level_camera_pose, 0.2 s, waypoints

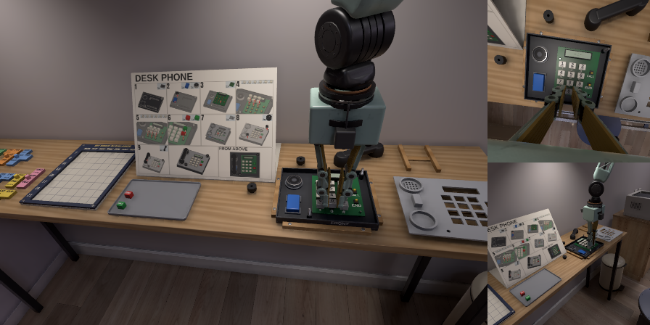R 152 462 453, 0 100 0, 98 0 -19, 17. Camera 520, -6 61 79, 99 11 0
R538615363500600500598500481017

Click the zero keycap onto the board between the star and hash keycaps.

R538616363500600500598500481024
